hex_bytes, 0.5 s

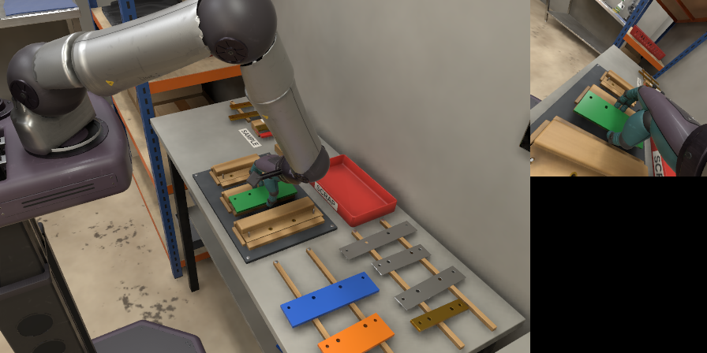R -3 660 795, -12 98 17, -45 -20 87, 47, tips 14 15 124, 24 78 125, 6 78 125, -10 42 56, -22 42 51. Base. Camera 1552, 0 61 79, 100 0 0

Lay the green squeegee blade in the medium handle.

8027FE7F780080080068C8017C280180183F7FF7FF849807800800800800800800800800800
